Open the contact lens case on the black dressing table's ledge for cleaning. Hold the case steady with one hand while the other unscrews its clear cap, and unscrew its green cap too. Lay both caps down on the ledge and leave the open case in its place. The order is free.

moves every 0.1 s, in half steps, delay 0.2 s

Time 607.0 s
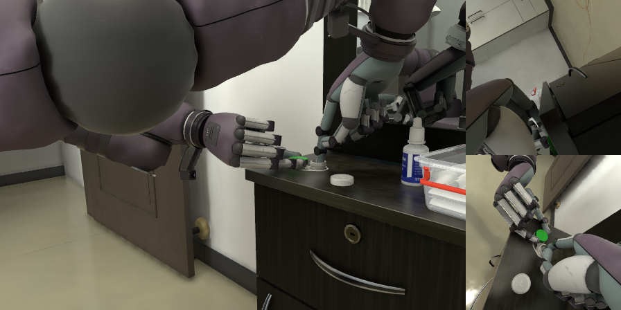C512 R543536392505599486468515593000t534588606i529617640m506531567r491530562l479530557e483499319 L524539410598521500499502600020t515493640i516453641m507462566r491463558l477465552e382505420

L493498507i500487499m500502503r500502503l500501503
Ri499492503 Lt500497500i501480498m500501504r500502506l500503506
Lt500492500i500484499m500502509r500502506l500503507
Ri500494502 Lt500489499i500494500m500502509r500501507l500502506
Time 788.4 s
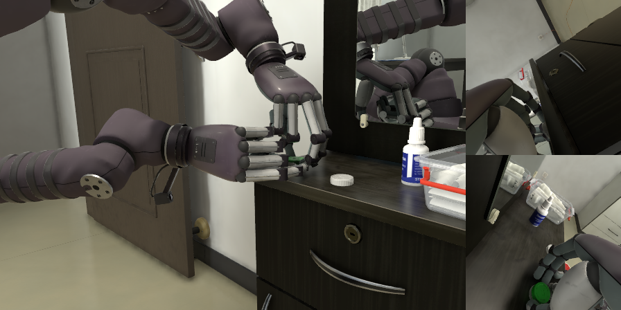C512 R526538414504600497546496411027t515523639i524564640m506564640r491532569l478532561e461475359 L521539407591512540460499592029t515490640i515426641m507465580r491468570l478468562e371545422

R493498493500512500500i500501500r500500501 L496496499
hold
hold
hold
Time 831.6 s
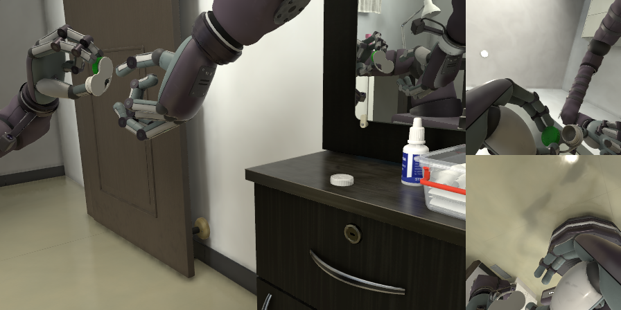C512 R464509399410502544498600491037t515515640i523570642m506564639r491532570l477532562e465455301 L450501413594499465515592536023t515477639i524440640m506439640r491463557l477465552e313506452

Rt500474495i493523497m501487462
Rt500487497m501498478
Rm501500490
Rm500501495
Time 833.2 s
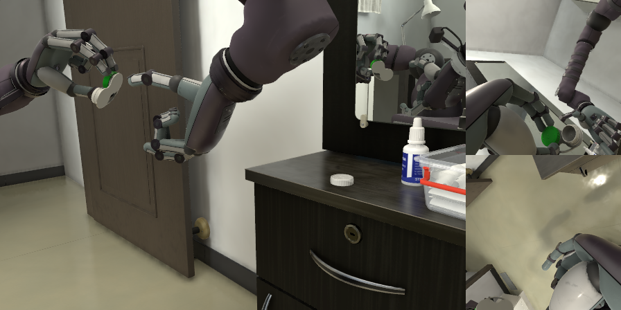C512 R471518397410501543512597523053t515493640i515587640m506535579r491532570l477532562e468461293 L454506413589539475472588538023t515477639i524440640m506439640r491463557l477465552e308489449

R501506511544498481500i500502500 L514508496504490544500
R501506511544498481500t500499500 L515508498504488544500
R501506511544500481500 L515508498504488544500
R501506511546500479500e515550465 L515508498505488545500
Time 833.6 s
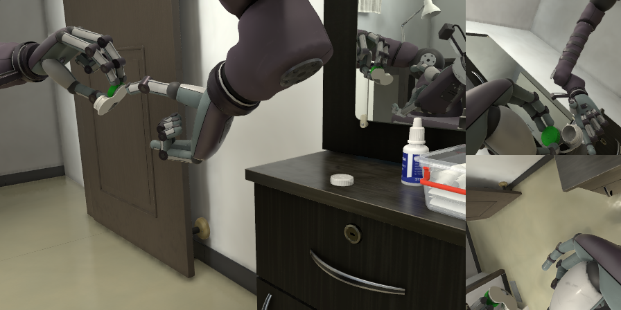C512 R471519398409500542520587544053t515494639i515589640m506535580r491532570l477532562e469464289 L455509413579557480452579538023t515477639i524440640m506439640r491463557l477465552e310479447

R501506511546500479500e518558465 L515508498505490545500
R501504511546498479500e520564466 L515508498504488544500
R501504511546498479500e520568469 L515508498504488544500
R501506511546498479500e520574472 L517508499504488544500
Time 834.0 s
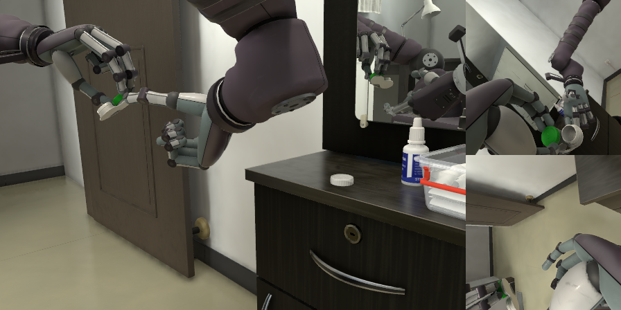C512 R472521401409499541530568567053t515494640i515589640m506535580r491532571l477532562e472474283 L458512413561578486430562535023t515477639i524440640m506439640r491463557l477465552e316464440

R501506511544500481500e517578472 L517510499504490544500
R501506511544500481500e517584478 L517510499504490544500
R501506511544498481500e515586481 L517510499505490542500
R501506511546498479500e515592487 L517510499505488542500
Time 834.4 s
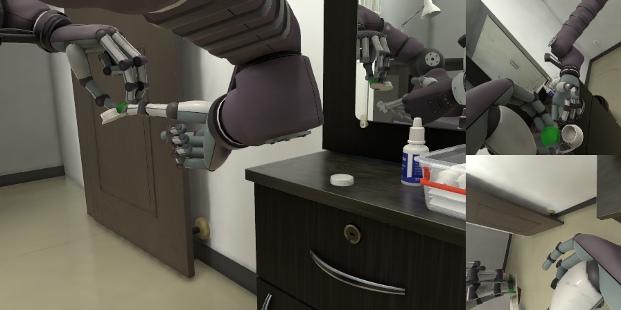C512 R472522402408499540535546582053t515494640i515589640m506535580r491532571l477532562e475486279 L460515414541591490415542532023t515477639i524440640m506439640r491463557l477465552e324460437

R501506511546498479500e512598489 L517512499505488542500
R501504511543498480500 L517512499503488541500
R499504510540500482500 L515512498503490538500
R499502510535500486500 L513510498504492534500
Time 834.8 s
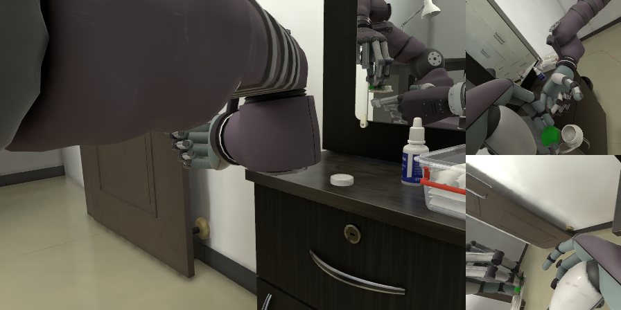C512 R472523404408500539538523590053t515494640i515589640m506535580r491532571l477532562e477497277 L462517414522597494407523527023t515477639i524440640m506439640r491463557l477465552e332459434

R499502507526500489500 L510508498503494527500
R499502504518500492500 L507502498502496518500
hold
hold
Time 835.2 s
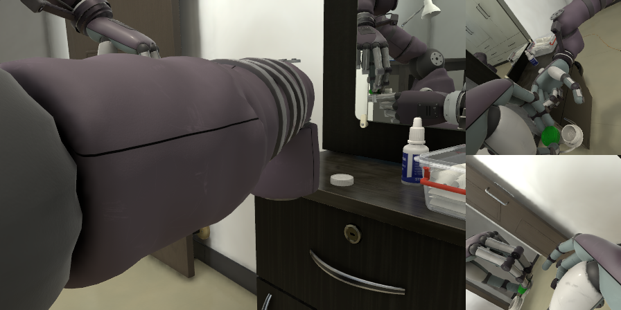C512 R473524405408500538538503592053t515494640i515589640m506535580r491532571l477532562e478510277 L463519414504600496403505523023t515477639i524440640m506439640r491463557l477465552e342460431

L497498500
hold
hold
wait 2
R497496500
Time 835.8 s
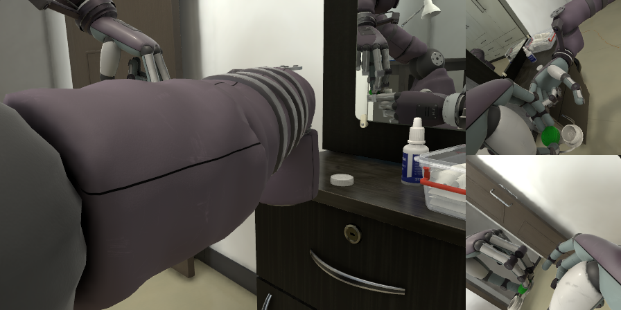C512 R473524406408500539539500592053t515494640i515589640m506535580r491532571l477532562e478512277 L463519414501600496403502522023t515477639i524440640m506439640r491463557l477465552e345460430

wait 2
R490496502
R483494506
R474494508
R468492511
R464492513
R462492515
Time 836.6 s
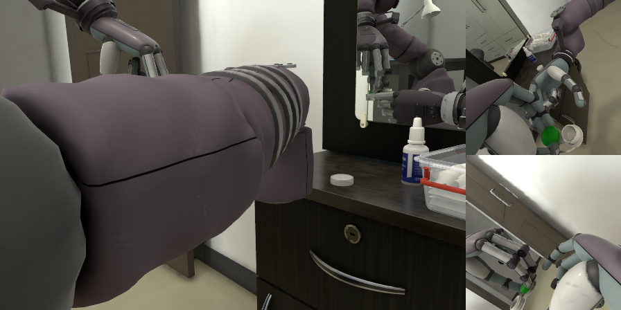C512 R470523407408500538538500592053t515494640i515589640m506535580r491532571l477532562e478511277 L463519414501600496403502522023t515477639i524440640m506439640r491463557l477465552e345460430

R464492513
R464490513
R469490510
R474490508
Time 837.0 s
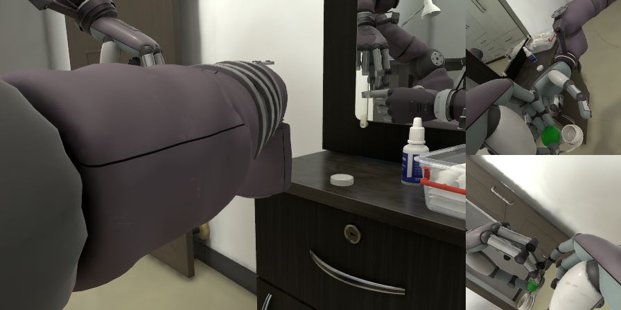C512 R465523409408500538538500592053t515494640i515589640m506535580r491532571l477532562e478511277 L463519414501600496403502522023t515477639i524440640m506439640r491463557l477465552e345460430

R485492505
hold
hold
hold
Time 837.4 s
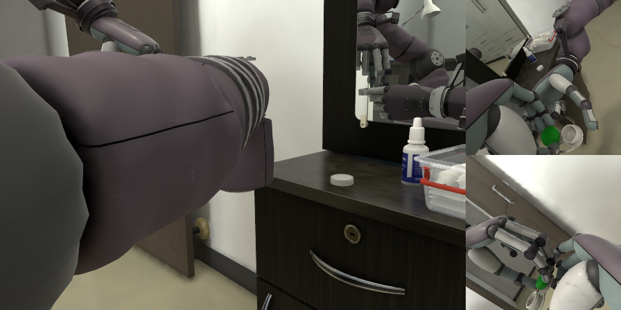C512 R461521410408500538538500592053t515494640i515589640m506535580r491532571l477532562e478509278 L463519414501600496403502522023t515477639i524440640m506439640r491463557l477465552e345460430

Rt500506500i500494500
Rt500512500i500488500
Ri500488500
Rt500510500i500488500
Rt500508500i500495500
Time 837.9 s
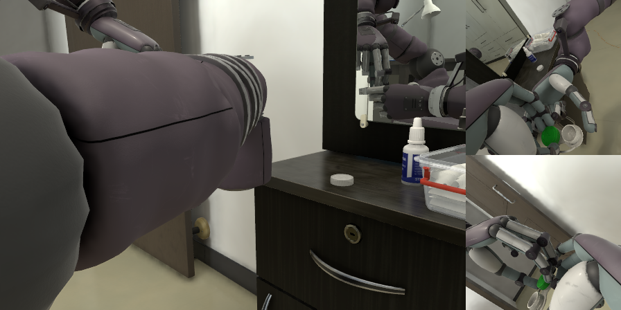C512 R461521410408500538538500592041t515502640i515581640m506535580r491532571l477532562e478509278 L463519414501600496403502522023t515477639i524440640m506439640r491463557l477465552e345460430

Ri500501500
Rt500496500i500497499m500500499r500500499
Rt501499500i501491498m500500497r500500497l500500499
Rt501504500i501485498m500500496r500500496l500501497
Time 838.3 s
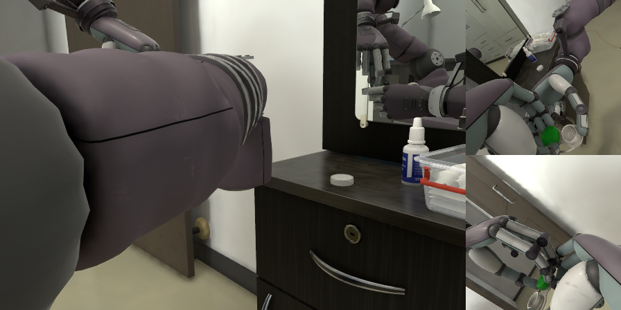C512 R461521410408500538538500592033t515508640i515577641m506535580r491532571l477532562e478509278 L463519414501600496403502523023t515477639i524440640m506439640r491463557l477465552e345460430

Rt500509499i501486497m500500496r500500496
Rt500513499i501485497m500500496r500500496l500501497
Rt500513499i501485497m500500496r500501496l500501497
Rm500500496
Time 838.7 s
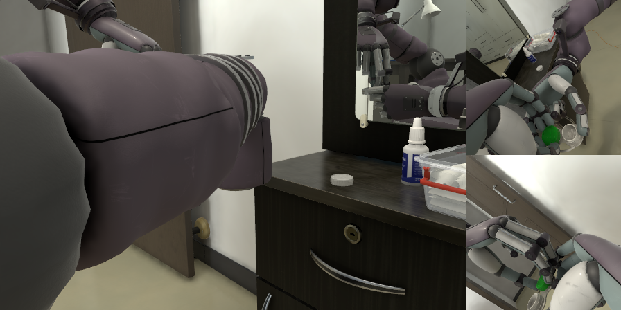C512 R461521410408500538538500592033t515507640i515573640m506535576r491532566l477533559e478509278 L463519413501600496403502523023t516477639i524439641m507439640r491463557l477465552e345460430

Rm500500496r500501497l500501497
Ri501484496m500500496r500501497l500501497
hold
Rm501501497r500501497l500501497
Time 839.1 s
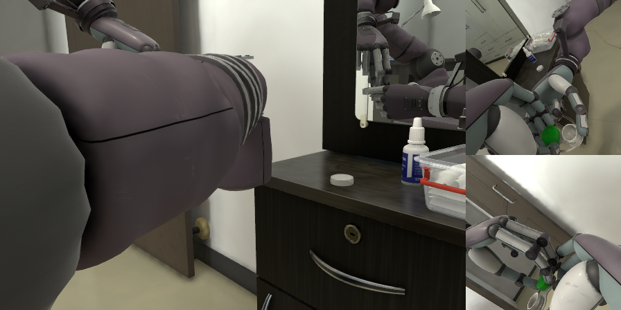C512 R461521410408500538538500592032t515508640i515573641m506536571r491533562l477534556e478509278 L463519414501600496403502523023t516477639i524439641m507439640r491463557l477465552e345460430

hold
hold
Rm500501498r500502499
Lt499489498i499506498
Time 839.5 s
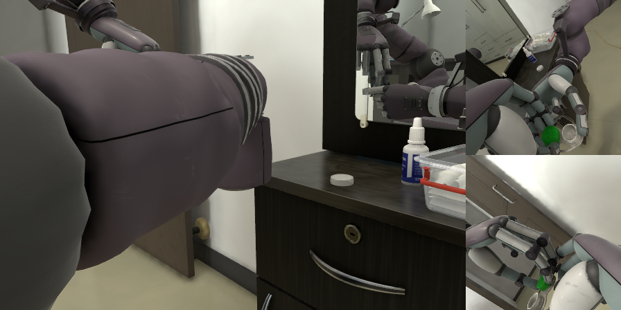C512 R461521410408500538538500592033t515507640i515573641m507537567r491535558l477535552e478509278 L463519414501600496403502523023t516477639i524439641m507439640r491463557l477465552e345460430

hold
hold
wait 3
Rt500506500i501492499
Rt500501500i500499500
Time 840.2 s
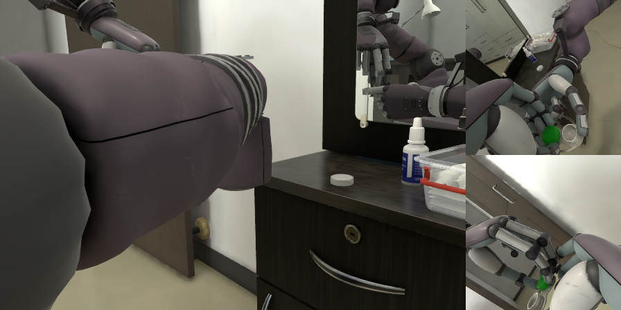C512 R461521410408500538538500592033t515507640i515573641m507537566r491537558l477535552e478509278 L463519414501600496403502523023t515477639i524439641m507439640r491463557l477465552e345460430

Rt500498500i500502500
Rt500496500i500503500
Rt500497500
Rt500499500
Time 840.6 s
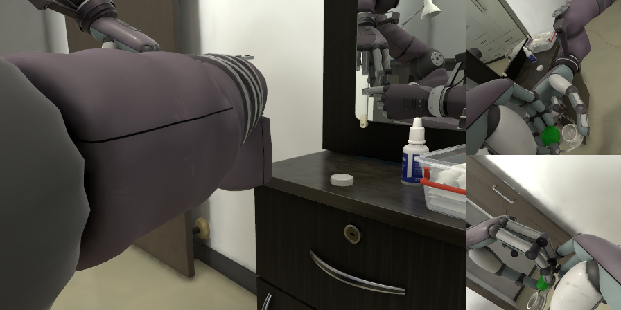C512 R461521410408500538538500592036t515506640i515576641m507537566r491537558l477535552e478509278 L463519414501600496403502522023t515477639i524440640m507439640r491463557l477465552e345460430

hold
R500498500500496500500i500499499 L499498499
R501498501500492500500
R503498503500490500500
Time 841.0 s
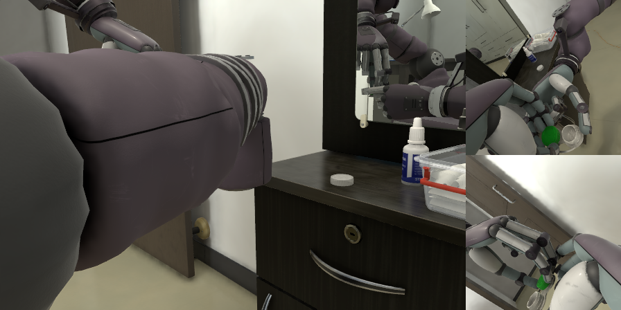C512 R461521410408500538538500592039t515504640i515578641m507537566r491537558l477535552e478509278 L463519414501600496403502522023t515477639i524440640m507439640r491463557l477465552e345460430

R503498503500490500500
hold
hold
hold
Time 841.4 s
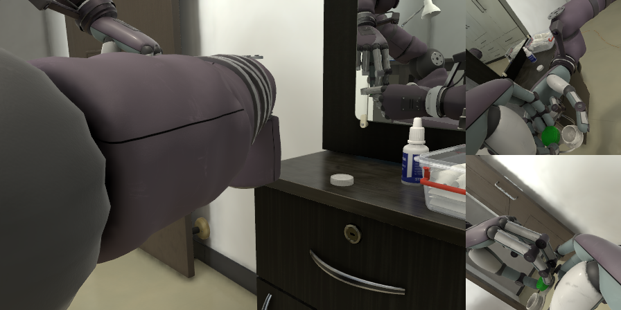C512 R461521410406500534534500594038t515504640i515577640m507537566r491537558l477535552e479510280 L463519414501600496403502522023t514477639i524440640m507439640r491463557l477465552e345460430

hold
Rt500505500i500495501m499498514r500496513l500496511
hold
Ri500501500r500497510 Lt502488497m499507497
Rt500501500i501497499l500500502
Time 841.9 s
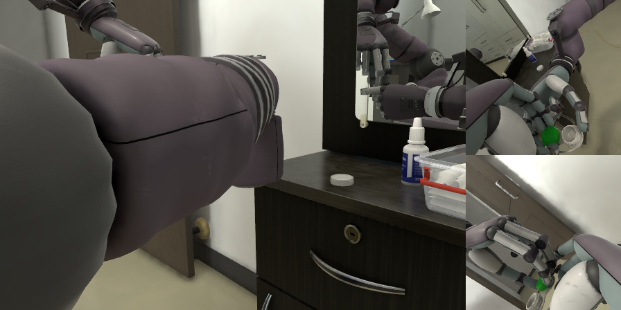C512 R461521410406500533533500594035t515506640i515576641m507535573r491533564l478532558e479510281 L463519414501600496403502523023t514477639i524440640m507439640r491463557l477465552e345460430

Rt500506500i501491498m500500499r500500498l500501498
Rt501511499i501485497m500500496r500500496l500501497
Rt501515498i501483496l500501497
Rm501500496r500500496l500501497
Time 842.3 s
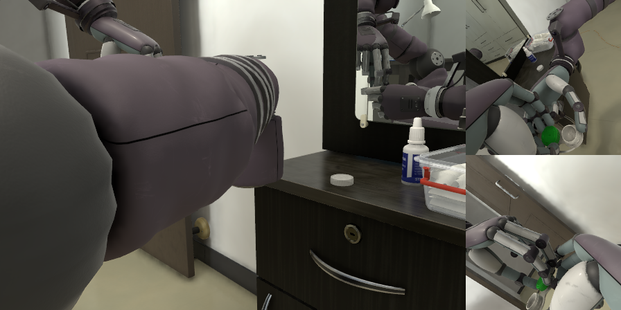C512 R461521410406500533533500594033t515507640i515575641m506535579r491532569l477532562e479510281 L463519414501600496403502523023t515477639i524440640m506439640r491463557l477465552e345460430

Rt501516498i501483496m501500496r500501496l500501497
Rm500500496l500501497
Rm500500496r500501497l500501497
Rm500500496r500501497l500501497
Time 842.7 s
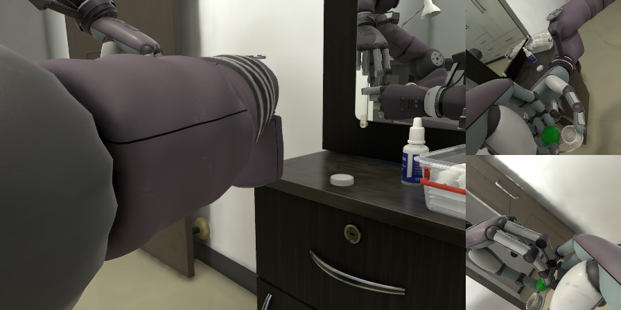C512 R461521410405500533533500595031t515509639i515574640m507535573r491533564l477533558e479510281 L463519414501600496403502523022t515477639i524440640m506439640r491463557l477465552e345460430

hold
Rm500501497r500501497l500501497
hold
hold
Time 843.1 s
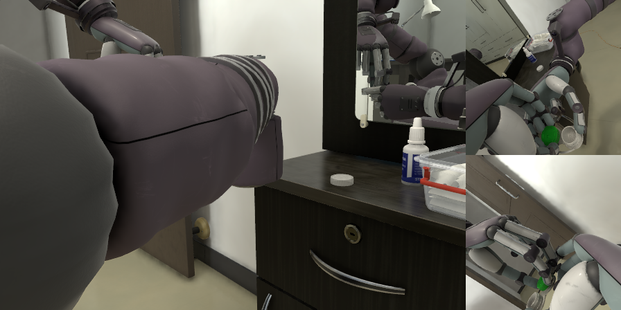C512 R461521410405500532532500595030t515509639i515573640m507535569r491534560l477534554e479510281 L463519414501600496403502523022t514477639i524439640m506439640r491463557l477465552e345460430

Rm500501498r500502499
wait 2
Rt501507500i501491499
Rt500500499i500499500m500499501r500499500
Rt500498500i500502500
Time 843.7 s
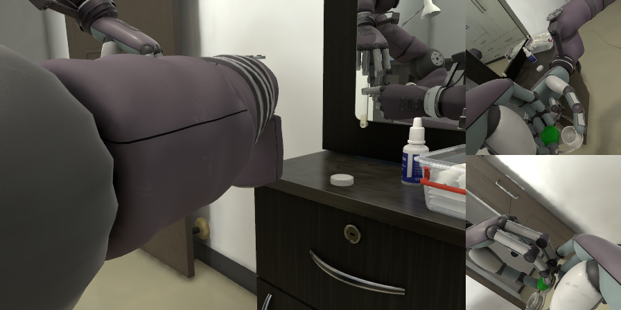C512 R461521410405500532532500595031t515509639i515573640m507537565r491536558l477535552e479510281 L463519414501600496403502523022t514477639i524439640m506439640r491463557l477465552e345460430

Rt500497500i500503500
hold
hold
R499498499500502500500
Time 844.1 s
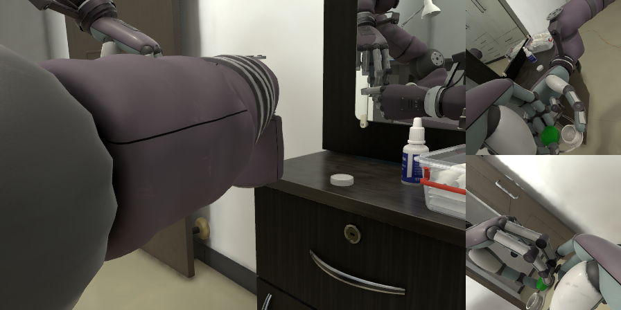C512 R461521410405500533533500595035t515507639i515577641m507536566r491536558l477535552e479510281 L463519414501600496403502523022t515477639i524440640m506439640r491463557l477465552e345460430

R499498499500504500500i500501500m500499505r500498504l500498503
R500498497500506500500m500499507r500497507l501497506
R501498496500508500500m500499507r500497508l501497506
R501498496m500500507r500499507l500499506
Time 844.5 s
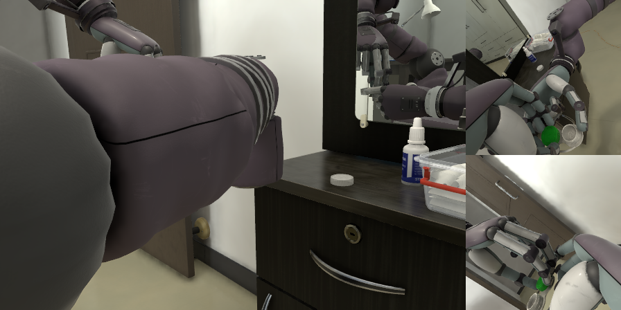C512 R462521410406500534534500594037t515505640i515578641m507535569r491534560l477534554e479510280 L463519414501600496403502522022t515477639i524440640m506439640r491463557l477465552e345460430

Rm500500506r500500505l500500504 Lt500489498i499507498
hold
Rl500500501
Rt500505500i501494500m500500502r500500501l500500501
